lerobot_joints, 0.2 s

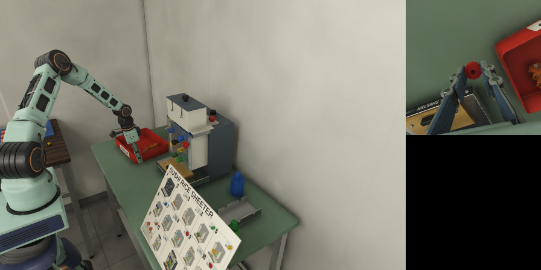R joints -59 51 -27 98 -150 -30 -155, 477 324 82, 17 0 -99, 14 99 2, 29. Torso joints 435. Base. Camera 133 -830 841, 48 74 -48, 84 -54 0
{"j1.pos": -59.4, "j2.pos": 51.4, "j3.pos": -27.5, "j4.pos": 98.0, "j5.pos": -150.2, "j6.pos": -30.0, "j7.pos": -154.7, "grip.pos": 21, "t1.pos": 435.2, "forward.pos": 0.0, "left.pos": 0.0, "turn_left.pos": 0.0}

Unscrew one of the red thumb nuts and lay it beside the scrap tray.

{"j1.pos": -54.9, "j2.pos": 54.3, "j3.pos": -24.4, "j4.pos": 93.3, "j5.pos": -149.0, "j6.pos": -36.9, "j7.pos": -155.8, "grip.pos": 17, "t1.pos": 435.2, "forward.pos": 0.0, "left.pos": 0.0, "turn_left.pos": 0.0}
